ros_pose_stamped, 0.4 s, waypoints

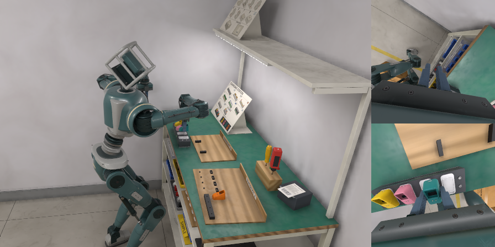R 422 18 94, 0 -1 -100, -33 -94 1, 34. L 300 399 181, 0 0 -100, 100 -3 0, 16. Base. Camera -507 -1593 997, 46 78 -42, 87 -48 5
right_pose: {position: {x: 0.4219, y: 0.0180, z: 0.0941}, orientation: {x: 0.985, y: -0.170, z: -0.001, w: 0.003}}
right_gripper: {position: 0.0337}
left_pose: {position: {x: 0.2998, y: 0.3994, z: 0.1813}, orientation: {x: 0.718, y: 0.696, z: -0.001, w: 0.001}}
left_gripper: {position: 0.0158}
base: {forward: 0.0000, left: 0.0000, turn_left: 0.000}

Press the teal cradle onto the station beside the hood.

right_pose: {position: {x: 0.4206, y: 0.0365, z: 0.0843}, orientation: {x: 0.987, y: -0.162, z: 0.001, w: -0.001}}
right_gripper: {position: 0.0000}
left_pose: {position: {x: 0.2999, y: 0.3990, z: 0.1817}, orientation: {x: 0.718, y: 0.696, z: -0.001, w: 0.002}}
